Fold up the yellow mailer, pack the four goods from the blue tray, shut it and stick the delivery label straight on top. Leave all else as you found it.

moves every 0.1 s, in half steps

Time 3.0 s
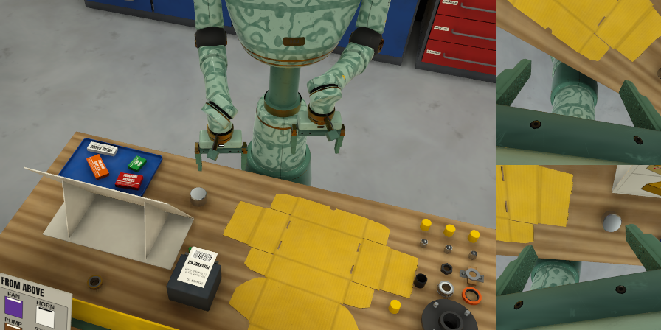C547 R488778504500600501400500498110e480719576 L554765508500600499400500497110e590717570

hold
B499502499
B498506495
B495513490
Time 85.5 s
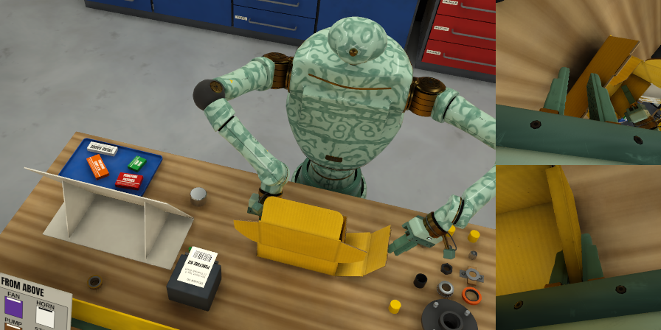C547 R518832482487591462404498528010e478747546 L606815459434575494427434485036e697764510

L403492514506526523500
L406488514503530521514
L413490511495530518500
L420494511490526515511
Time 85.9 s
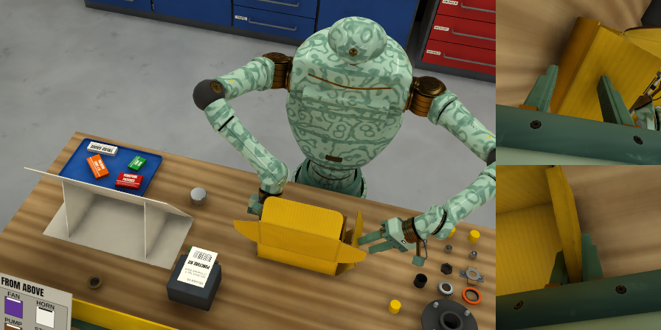C547 R518832482487591462404498528010e478747546 L587813462424564509435424501061e685769503

L430496511487520508500
L437496511485516504500e460496480
L444496508489512502500
R496520499501498503500 L452496506493508500495
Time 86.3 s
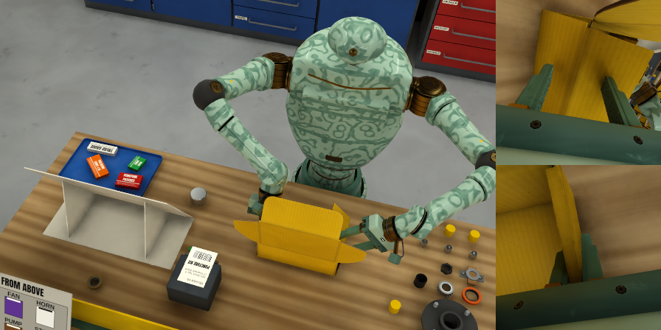C547 R518832482487591462404498528010e478747546 L574812464423563513439422514061e676770498

L466502504493506493500
L474510502491504484494
L484516502484500470500
L492520502479496457500
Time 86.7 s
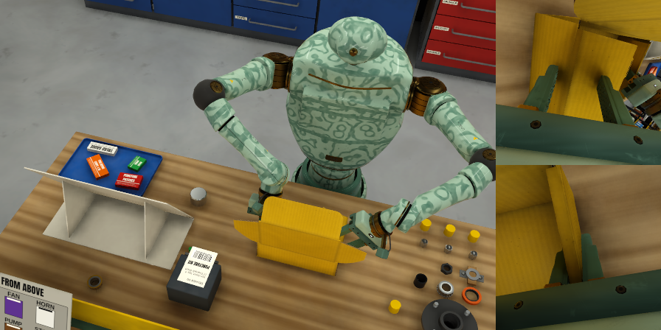C547 R518832482487592462404498528010e478747546 L570814465435575507427435522050e669765495

L492522502475496447500
L493526500474494446500
L496526499475496452500
L498528499476498457493
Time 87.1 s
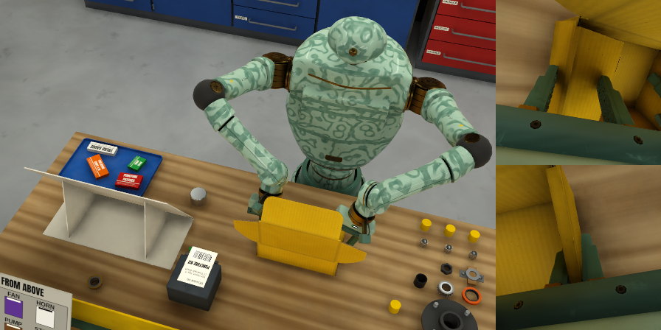C547 R518832482487592462404498528010e479747546 L569818465466593490409470529050e655750494

L501532498477498463500
L504534498477500470491
L502534497479498478500
L502534497480496484490
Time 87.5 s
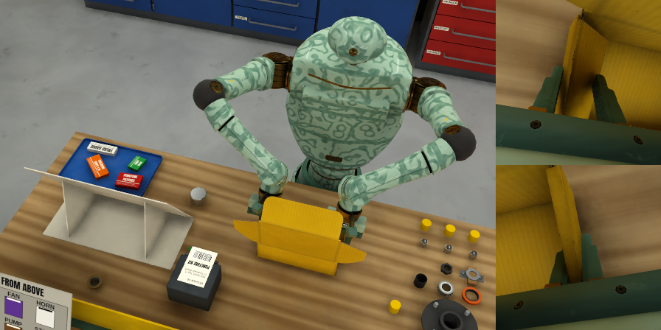C547 R518832482487592462404498528010e479747546 L570823465484595475405492530038e642744496

L509524497483496489500
L509520501491498496490
L511518498493498500500e502496501
L510516500493500503490e504496501
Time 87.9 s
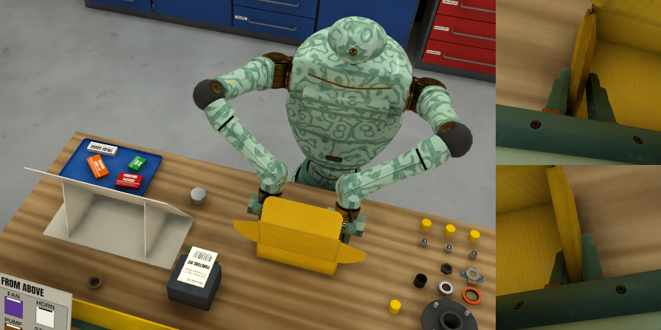C547 R518832482487592462404498528010e478747546 L571826465489593464404500529021e640741497

L510514500494500501500
L507514500499500502500
hold
hold
